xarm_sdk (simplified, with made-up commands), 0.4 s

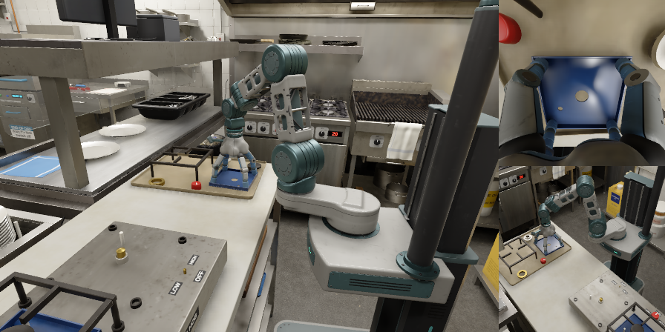R 440 -269 924, 0 0 -100, -81 -59 0, 156, tips 0 -88 159, 87 0 158, 0 87 158, -87 0 158. Base. Camera 268 750 1400, 10 -92 -39, -99 -12 2
arm.set_servo_cartesian([439.7, -269.2, 923.9, -179.9, 0.1, -53.7])
arm.set_gripper_position(826)
arm.move_thumb(0.0, -87.5, 158.7)
arm.move_index(87.4, 0.0, 158.4)
arm.move_middle(0.0, 87.3, 158.3)
arm.move_ring(-87.4, 0.0, 158.2)
base.move(0.0, 0.0, 0.0)

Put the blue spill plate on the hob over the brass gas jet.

arm.set_servo_cartesian([440.5, -268.5, 929.9, -180.0, 0.1, -53.7])
arm.set_gripper_position(850)
arm.move_thumb(0.0, -97.5, 155.4)
arm.move_index(97.4, 0.0, 156.0)
arm.move_middle(0.0, 97.4, 155.8)
arm.move_ring(-97.5, 0.0, 155.7)
